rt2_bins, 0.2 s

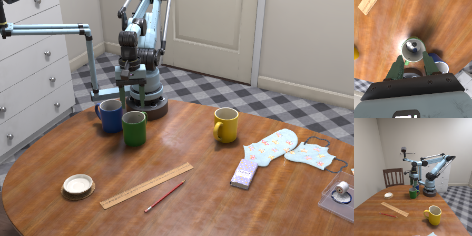R 177 -82 146, 11 -2 -99, -16 -99 0, 50. Camera 1400 -279 879, -81 23 -54, 28 96 -1

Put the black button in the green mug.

0 125 128 154 128 128 128 29
